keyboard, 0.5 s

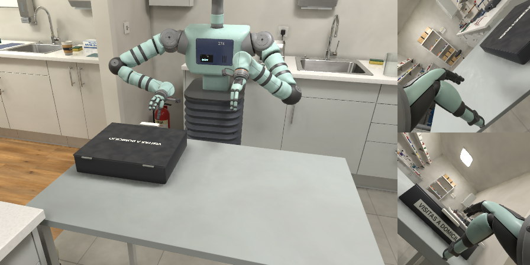R -191 512 1274, -15 67 -73, -14 -74 -65, 81, tips 13 -10 103, 18 89 104, 4 90 105. L 148 430 1154, -4 98 -17, 21 18 96, 81, tips 12 10 103, 18 -87 105, 3 -90 105. Base. Camera 598, 0 43 90, 100 -1 0

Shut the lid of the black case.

R> f1 s2 L> a1 f1 s2 B -45 0 -0.1
